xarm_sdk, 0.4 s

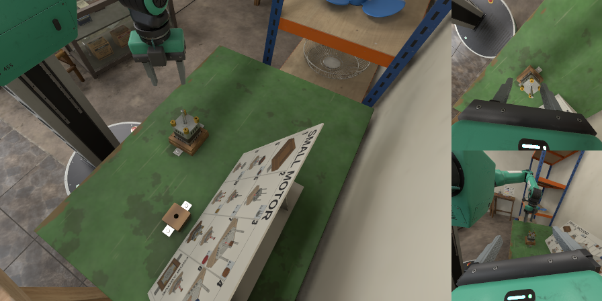R 323 -309 329, 14 99 -7, 90 -10 42, 110. L 429 128 189, 1 1 -100, 81 58 1, 60. Base. Camera 795 -177 617, -27 42 -87, 84 54 0
right.set_servo_cartesian([322.7, -309.0, 329.3, 99.3, -64.8, 163.3])
right.set_gripper_position(850)
left.set_servo_cartesian([428.7, 127.8, 188.9, 179.1, 0.1, 125.7])
left.set_gripper_position(467)
base.move(0.0, 0.0, 0.0)

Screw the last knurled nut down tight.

right.set_servo_cartesian([322.9, -309.1, 329.3, 99.4, -64.9, 163.2])
left.set_servo_cartesian([377.6, 163.1, 186.1, 179.1, -0.1, 125.7])
base.move(-0.2, 0.0, 0.0)
